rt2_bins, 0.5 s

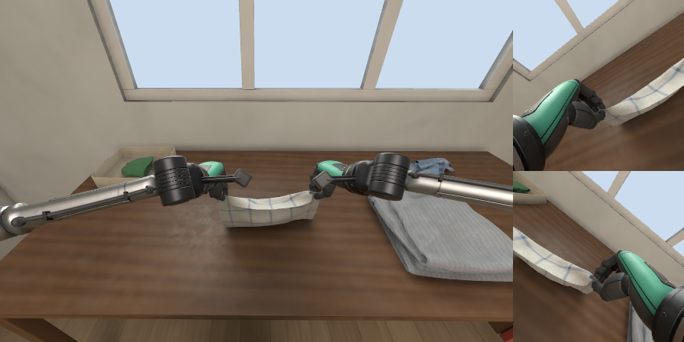R 533 -158 994, 21 14 -97, 96 16 23, 0, tips 16 41 122, 21 56 124, 4 56 124, -13 52 122, -28 54 109. L 521 87 1002, 23 -12 -97, -97 2 -23, 0, tips 16 -41 123, 21 -54 125, 4 -54 125, -13 -49 122, -28 -52 109. Base. Head 0 32. Camera 122 0 1368, 81 0 -59, 0 -100 0

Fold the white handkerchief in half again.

0 105 128 179 135 115 125 255 128 128 128 128 128 128 128 128 128 128 128 128 128 128 128 113 128 180 123 116 109 254 128 128 128 128 128 128 128 128 128 128 128 128 128 128 128 128 128 128 128 128
